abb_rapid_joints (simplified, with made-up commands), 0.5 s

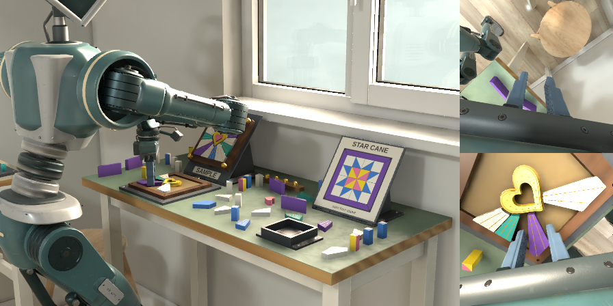R joints 72 11 -95 112 -110 89 -38, 299 29 31, 1 -1 -100, -65 -76 0, 32. L joints 86 99 -83 130 -87 92 -22, 289 398 155, 0 -1 -100, 80 60 -1, 28. Torso joints 352. Base. Camera -763 -1481 572, 65 72 -25, 74 -68 -2
T_ROB_R: MoveAbsJ [72.2,10.7,-95.1,111.9,-109.7,89.4,-37.6], v10, fine, tool0;
T_ROB_R: g_MoveTo 32.2;
T_ROB_L: MoveAbsJ [86.0,98.7,-82.9,129.8,-87.1,91.8,-21.6], v10, fine, tool0;
T_ROB_L: g_MoveTo 27.8;
Set_torso [352.5];
Set_base [0.0,0.0,0.0];

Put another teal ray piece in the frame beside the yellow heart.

T_ROB_R: MoveAbsJ [74.2,14.7,-92.6,115.8,-106.8,91.2,-36.4], v40, fine, tool0;
T_ROB_L: MoveAbsJ [86.0,98.6,-82.9,129.9,-87.1,91.8,-21.5], v10, fine, tool0;
Set_base [-0.1,0.0,0.0];
